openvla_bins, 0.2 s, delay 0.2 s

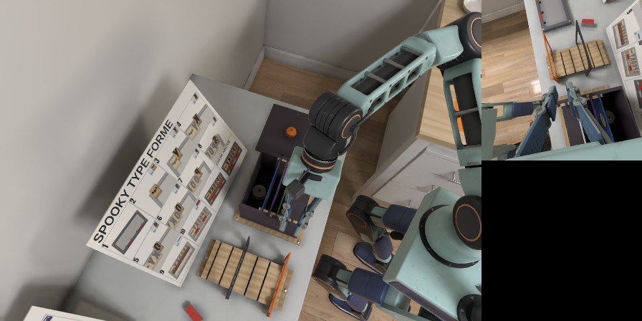R 113 140 724, -16 76 63, -93 -33 16, 20. Base. Camera 892, -1 -40 -91

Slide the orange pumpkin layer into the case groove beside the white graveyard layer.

122 161 120 129 129 128 37 128 128 128
